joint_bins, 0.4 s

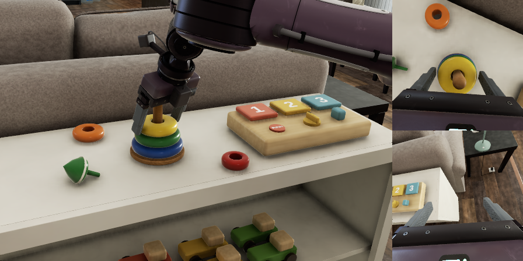R joints 61 109 -31 141 -65 7 -42, 422 -322 243, 67 10 -73, 2 -99 -13, 110. L joints 117 65 -122 93 -66 -5 -45, 570 419 75, 36 12 -93, 32 -95 0, 93. Torso joints 523. Camera -239 738 462, 81 -41 -42, -43 -90 5

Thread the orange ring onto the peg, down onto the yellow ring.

128 128 128 128 128 127 128 255 136 113 123 96 126 144 119 215 129
